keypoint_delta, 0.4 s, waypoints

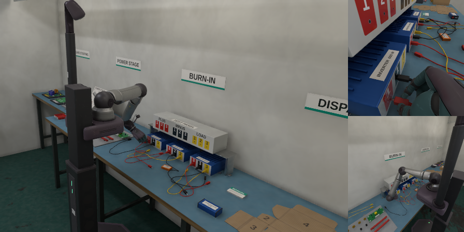R -180 850 2035, 42 83 35, 63 0 -78, 1, tips 15 35 124, 17 58 126, 6 45 62, -10 43 56, -22 42 51. Base. Camera 887, 2 29 96, 100 -5 0

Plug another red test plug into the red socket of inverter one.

R504500503502500497497500504t503517494i502484494m500500500r500499500l500500500 B500500500
